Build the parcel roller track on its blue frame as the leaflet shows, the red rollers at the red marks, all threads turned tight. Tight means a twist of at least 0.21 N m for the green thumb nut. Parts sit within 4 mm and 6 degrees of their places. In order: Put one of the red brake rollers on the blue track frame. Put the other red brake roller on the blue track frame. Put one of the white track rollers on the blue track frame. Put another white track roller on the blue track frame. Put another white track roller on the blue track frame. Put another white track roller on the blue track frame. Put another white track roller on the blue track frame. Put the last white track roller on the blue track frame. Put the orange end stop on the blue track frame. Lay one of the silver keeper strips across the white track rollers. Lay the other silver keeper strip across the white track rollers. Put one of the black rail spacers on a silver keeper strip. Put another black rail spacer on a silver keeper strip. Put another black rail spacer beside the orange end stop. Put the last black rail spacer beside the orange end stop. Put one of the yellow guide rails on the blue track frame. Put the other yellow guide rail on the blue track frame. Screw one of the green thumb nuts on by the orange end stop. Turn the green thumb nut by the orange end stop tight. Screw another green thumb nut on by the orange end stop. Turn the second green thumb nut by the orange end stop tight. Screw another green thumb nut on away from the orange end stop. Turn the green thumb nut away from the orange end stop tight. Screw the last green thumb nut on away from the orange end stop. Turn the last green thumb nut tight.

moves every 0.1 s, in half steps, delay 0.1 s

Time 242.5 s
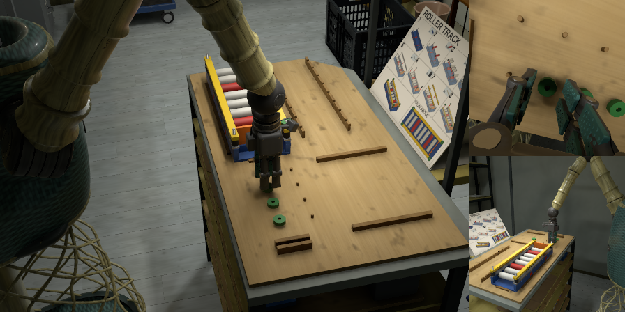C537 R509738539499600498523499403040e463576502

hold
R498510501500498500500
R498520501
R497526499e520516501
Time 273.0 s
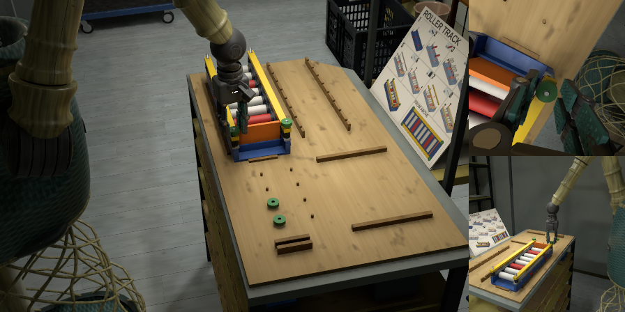C537 R489722573500600500407500464034e427565543

hold
hold
R501500502
hold
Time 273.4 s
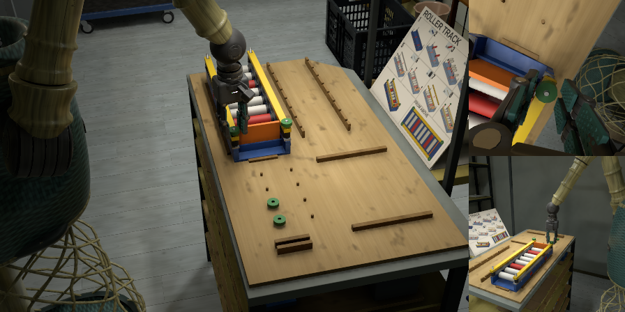C537 R489722573500600500407500463034e427565543

hold
R500500500499468498500
R498500501499432498500
R499500498500410500500e546496435
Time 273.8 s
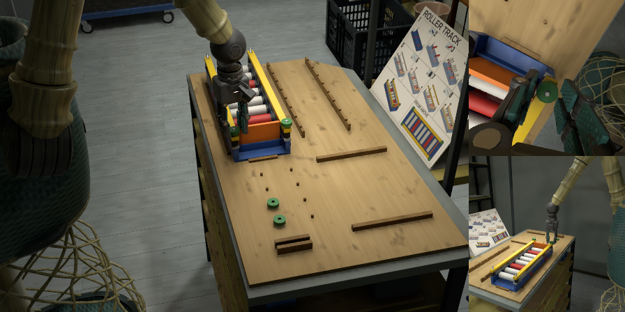C537 R489723573501600499414501449034e430565539

R499500498498402501500
R500498500498398501500e553504426
R499498503500398500500
R500500500500398500500
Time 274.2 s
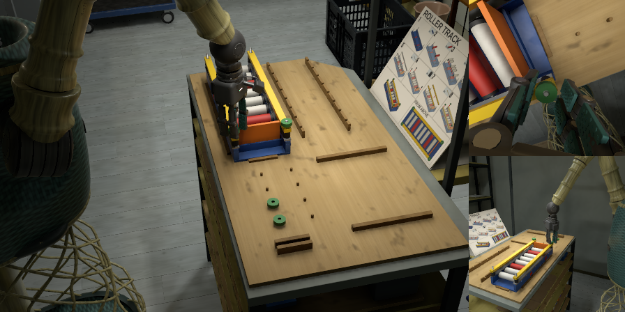C537 R489722573501600499471500404034e441565523

R499500498498398501500
R501500502498398501500
R499498503500398500500e560526423
R500500500500398500500
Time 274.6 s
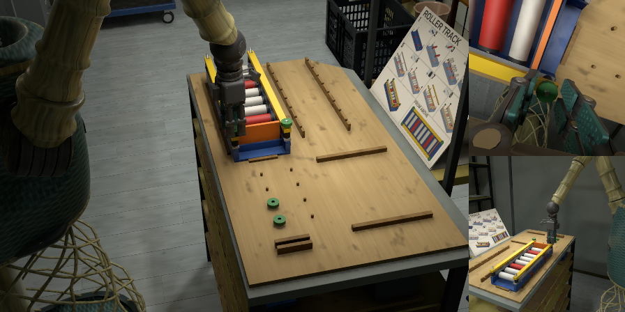C537 R489723573500600499546499411034e453570508

R499500498500396500500
R500500500500396500500e559542426
R498500501499398498500
R500500500499398498500e556550433
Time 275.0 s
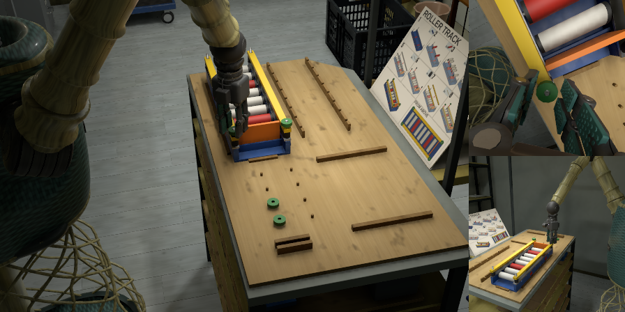C537 R489723573501600500595499469034e465578493

R498500501498398501500
R500500500498400501500
R500500500500398500500e547554445
R498498501500396500500
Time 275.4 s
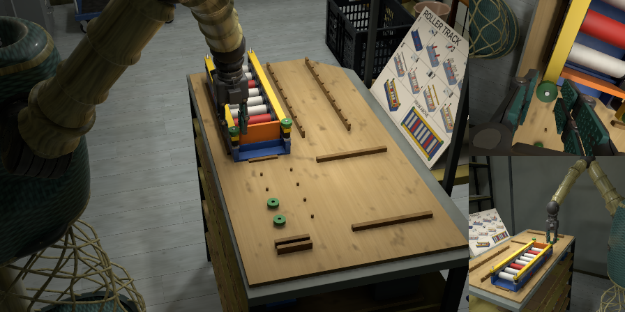C537 R489723573501600499590500544034e477589480

R500498500500398500500e541554456
R500500500500398500500
R498502501500398500500e534552465
R498500501497398499500
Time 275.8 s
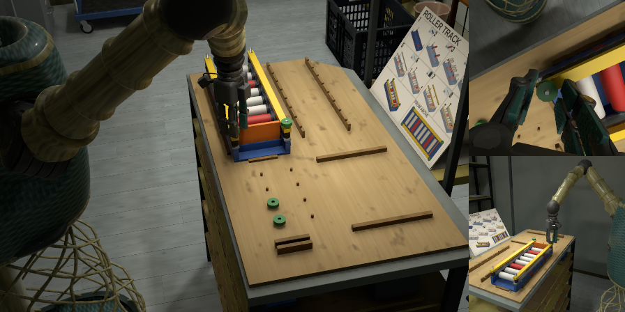C537 R489722573501600500534500594034e485600471

R500500500497398499500e529546474
R501500502500410500500
R500500500500428500500
R498500501500460500500
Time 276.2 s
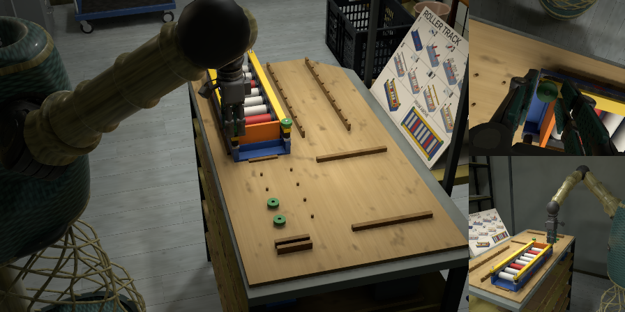C537 R489723573501600500465501594034e489609467

R496498501500486500500
hold
R500500500500500500465
hold
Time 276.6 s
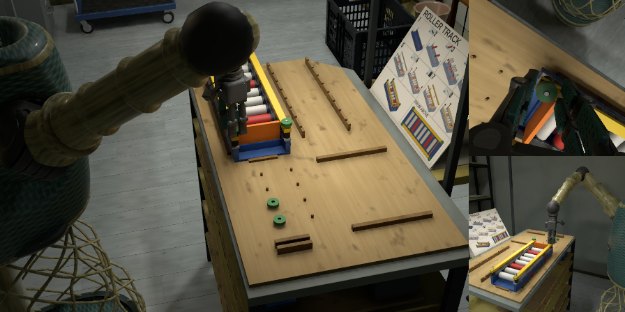C537 R489722573501600500454501589034e490609466

hold
hold
R500500500500504500500
R500500500500516500500
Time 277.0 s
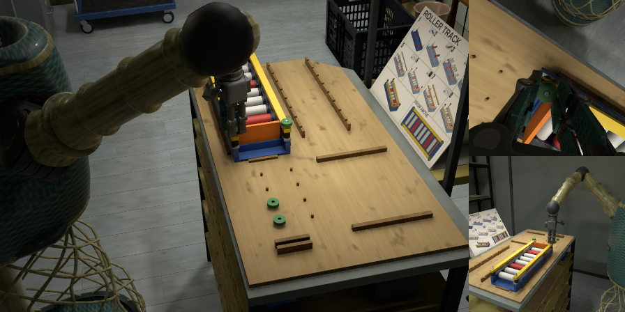C537 R489723573501600500454501589024e490609466

R500500500500530500500e497492503
R500500500500538500500
R500500500500540500500
R500500500500540500500
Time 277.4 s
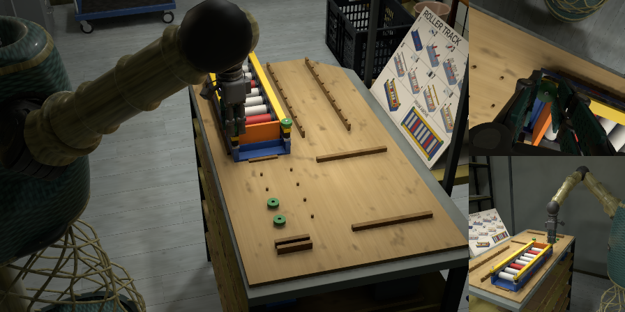C537 R489723573501600500470500596024e489607467

R500500500500540500500
R500500500500540500500e492486507
R500500500500540500500
R500500500500540500500
